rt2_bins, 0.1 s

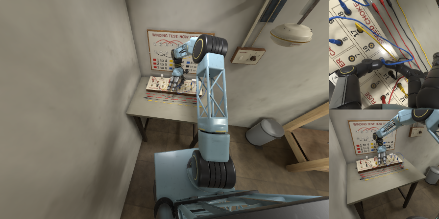R 789 -41 71, -37 -11 -92, -61 78 15, 4, tips 0 -16 158, 30 125 156, 0 11 161, -30 123 159. Base. Camera 13 195 787, 58 -7 -81, -12 -99 0

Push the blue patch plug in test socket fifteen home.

0 128 128 128 128 128 128 255 128 132 126 128 126 130 128 121 124 128 125 130 128 128 128
